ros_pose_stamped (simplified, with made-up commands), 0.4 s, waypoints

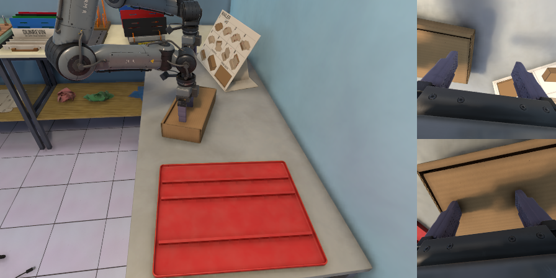R 184 -104 78, 0 0 -100, 14 99 0, 94. L 169 160 163, 0 0 -100, 14 99 0, 94. Base. Camera 293 -921 657, -1 75 -66, 100 6 5
right_pose: {position: {x: 0.1840, y: -0.1043, z: 0.0776}, orientation: {x: -0.070, y: -0.998, z: 0.000, w: 0.001}}
right_gripper: {position: 0.0938}
left_pose: {position: {x: 0.1687, y: 0.1600, z: 0.1630}, orientation: {x: 0.072, y: 0.997, z: -0.001, w: 0.001}}
left_gripper: {position: 0.0940}
base: {forward: 0.0000, left: 0.0000, turn_left: 0.000}

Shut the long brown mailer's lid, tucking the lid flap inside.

right_pose: {position: {x: 0.1840, y: -0.1044, z: 0.0816}, orientation: {x: -0.069, y: -0.998, z: 0.000, w: 0.001}}
right_gripper: {position: 0.0939}
left_pose: {position: {x: 0.1696, y: 0.1597, z: 0.1629}, orientation: {x: 0.072, y: 0.997, z: 0.000, w: 0.002}}
base: {forward: 0.0001, left: -0.0001, turn_left: 0.000}
